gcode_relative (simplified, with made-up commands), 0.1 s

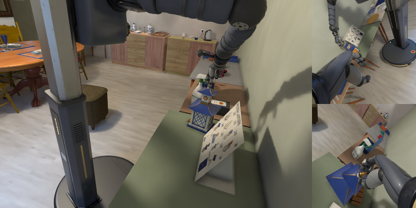R 499 -329 267, 1 1 -100, 83 56 1, 27, tips 15 26 124, 23 68 125, 6 68 125, -10 40 66, -21 39 59. L 396 295 401, 2 -1 -100, 27 96 -1, 36, tips 15 -21 124, 24 -72 125, 6 -72 125, -10 -40 66, -22 -39 59. Base. Camera -371 -740 607, 66 59 -47, 69 -72 6

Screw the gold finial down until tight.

T1 G91 G1 X0.1 Y0.7 Z0.9 A-0.1 B-0.3 C4.9 S27.0
